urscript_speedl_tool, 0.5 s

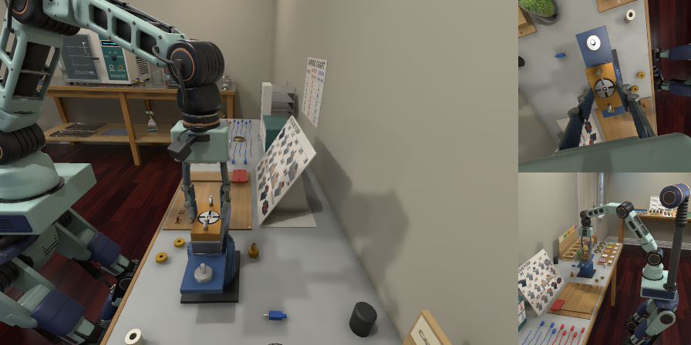R -97 308 412, 0 100 0, -100 0 -4, 51. Base. Camera 514, 2 47 88, 100 -3 0

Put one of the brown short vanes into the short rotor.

speedl(in_tool([-0.003, 0.001, -0.045, 0.00, 0.00, 0.00]), a=5)
rq_move(160)
set_base([0.000, 0.000, 0.000])
